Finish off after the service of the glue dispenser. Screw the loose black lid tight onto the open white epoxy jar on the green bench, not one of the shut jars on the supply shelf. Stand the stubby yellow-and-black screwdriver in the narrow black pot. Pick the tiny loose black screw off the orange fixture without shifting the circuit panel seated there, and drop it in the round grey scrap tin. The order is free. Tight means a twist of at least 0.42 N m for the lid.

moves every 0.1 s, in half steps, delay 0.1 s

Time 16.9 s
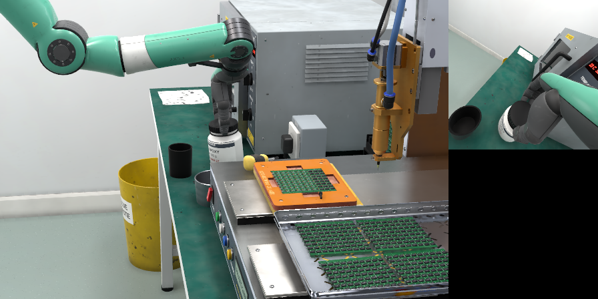C521 R499644681501600501493499600062t521515653i529598655m505597654

R490504487
hold
hold
hold
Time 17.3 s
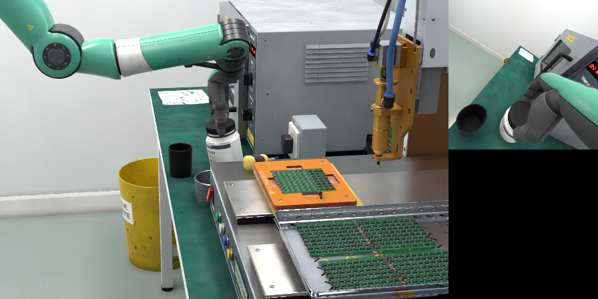C521 R498643679501600502493499600062t520515653i529598655m505597653

hold
hold
hold
hold
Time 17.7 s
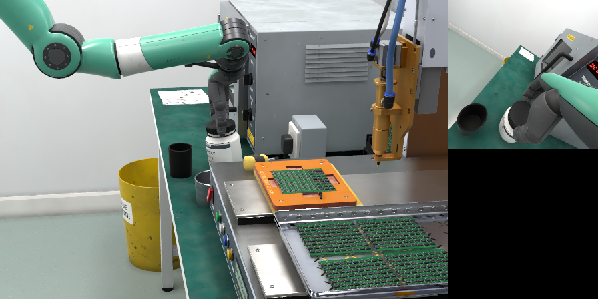C521 R498644679501600501493499600062t520515653i530598655m505597653

hold
hold
hold
hold
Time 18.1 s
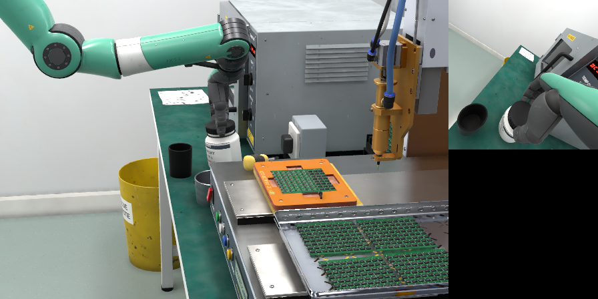C521 R498644679501600500493500600062t520515653i530598655m505597654

hold
hold
hold
hold
hold
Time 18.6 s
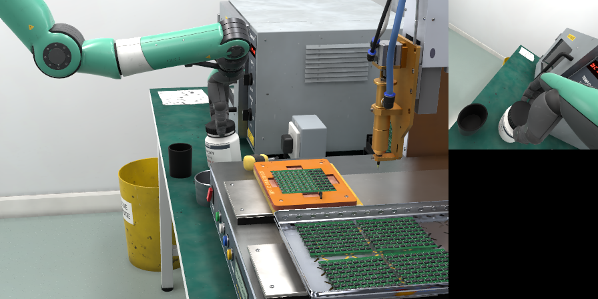C521 R498644679501600500493500600062t520515653i530598655m505597654

Rt504537492m502488498
hold
hold
hold
hold
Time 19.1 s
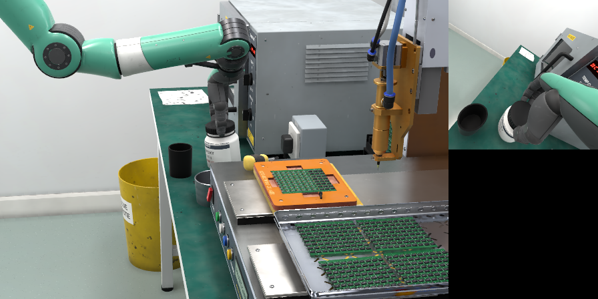C521 R498644679501600500493500600062t520515653i530598655m506597654

hold
hold
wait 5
Rt505537492m500487498
hold
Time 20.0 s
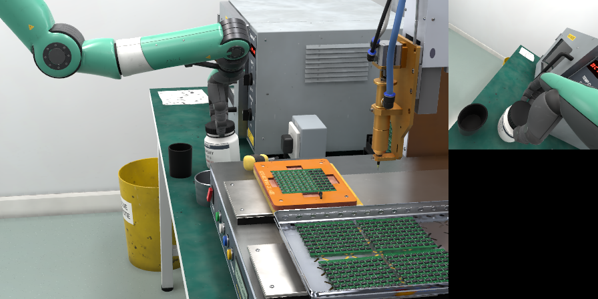C521 R498644679501600500493500600062t520515653i530598655m506597654

R498498501
R500490500
R500488500
R496486500
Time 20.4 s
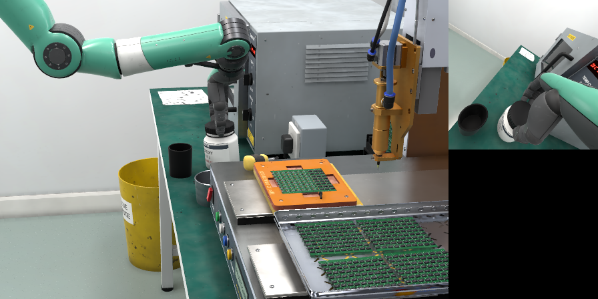C521 R497644679500600500493500600062t521515653i530599655m506597654

R490490498
R484494499
R484500499
R491504500
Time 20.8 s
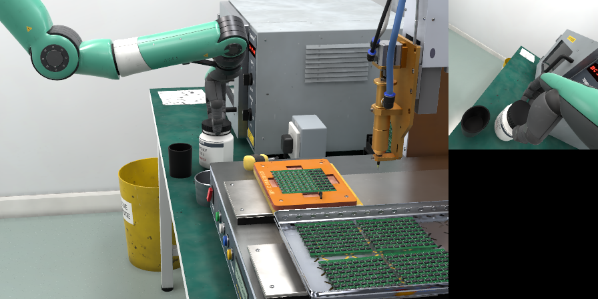C521 R496642679500600500493500600062t522515653i530599655m506597655

R497506499
hold
hold
R500492500
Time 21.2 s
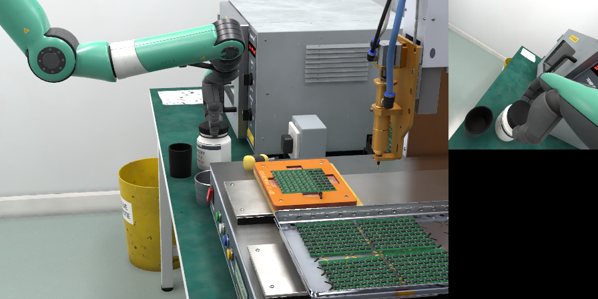C521 R494644678500600500493500600062t522515653i530599655m506597655

hold
R503494501
R509494500
R512494501
